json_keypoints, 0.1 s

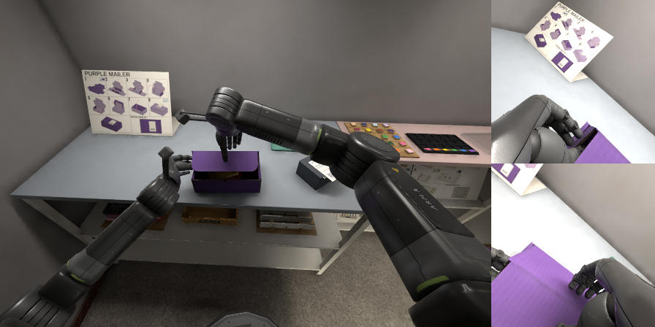R 579 -15 952, -6 0 -100, 99 -11 -6, 50, tips 15 14 124, 21 79 126, 4 79 126, -13 80 122, -27 82 109. L 598 102 906, 64 -63 -44, -67 -73 7, 9, tips 18 -31 125, 22 -57 126, 2 -54 125, -12 -48 120, -27 -51 109. Base. Head -8 40. Camera 114 -11 1347, 71 -11 -70, -14 -99 1
{"right": {"points": [585.7, -15.5, 1071.5, 544.1, -11.3, 953.7, 613.7, -18.7, 949.7], "thumb": [15.2, 14.0, 124.4], "index": [20.9, 79.4, 125.7], "middle": [4.1, 78.9, 125.6], "ring": [-13.0, 80.0, 122.0], "little": [-27.5, 81.9, 109.3]}, "left": {"points": [521.2, 178.2, 957.8, 588.3, 91.8, 906.6, 607.9, 113.1, 904.5], "thumb": [17.7, -31.5, 125.0], "index": [21.5, -56.5, 125.6], "middle": [2.4, -54.4, 125.2], "ring": [-12.3, -48.2, 120.2], "little": [-27.0, -51.4, 109.5]}, "base": [0.0, 0.0, 0.000], "head": [-0.139, 0.697]}

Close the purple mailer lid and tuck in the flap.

{"right": {"points": [586.0, -15.5, 1071.6, 544.2, -11.3, 953.9, 613.8, -18.8, 949.8], "thumb": [14.6, 13.8, 124.4], "index": [20.9, 79.6, 125.7], "middle": [4.1, 78.8, 125.6], "ring": [-13.0, 80.2, 122.0], "little": [-27.5, 82.0, 109.3]}, "left": {"points": [520.9, 177.5, 957.9, 584.3, 87.0, 906.9, 612.2, 117.5, 904.1], "thumb": [14.7, -26.5, 124.0], "index": [21.5, -63.6, 125.6], "middle": [2.7, -63.2, 125.1], "ring": [-12.3, -58.2, 120.2], "little": [-27.0, -62.4, 109.5]}, "base": [0.1, -0.1, 0.000]}
